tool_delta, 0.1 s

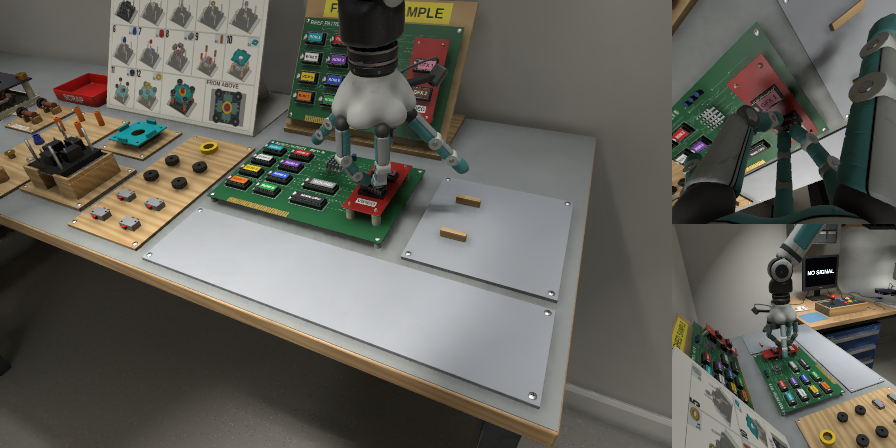R 29 346 525, 0 100 0, -46 0 -89, 14, tips 0 -16 146, 112 -37 130, 8 12 146, -8 12 146, -113 -37 129. Camera 406, -5 64 77, 100 7 0

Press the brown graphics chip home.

R499498503500500500499t500501501i500500500m500500500r500500500l501500501
